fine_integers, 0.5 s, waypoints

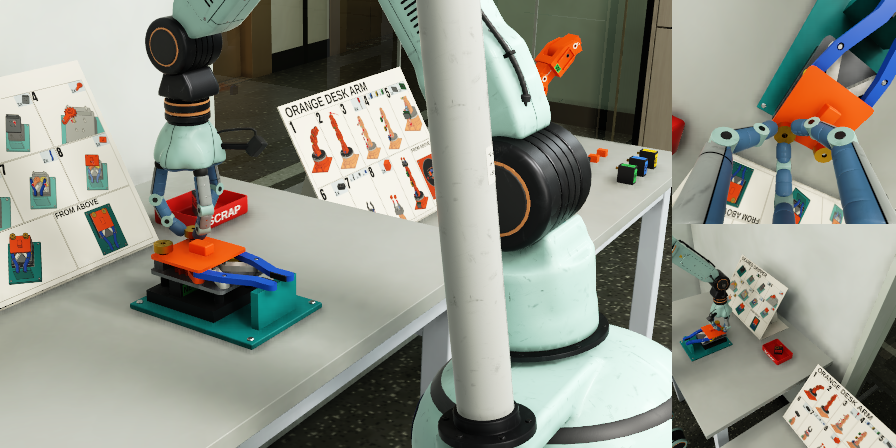R 446 -14 940, 0 -1 -100, -4 100 -1, 19, tips 0 -17 146, 16 8 146, -15 8 146. Base. Camera -450 970 1443, 52 -78 -35, -83 -56 1
44575,-1375,93961,-564,31410,-129,1871,0,-1687,14570,1610,832,14564,-1496,823,14571,0,0,0

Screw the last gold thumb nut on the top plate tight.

44453,-1324,93948,16909,26428,-215,485,0,-287,13869,-369,-156,13483,393,-228,13478,42,61,2
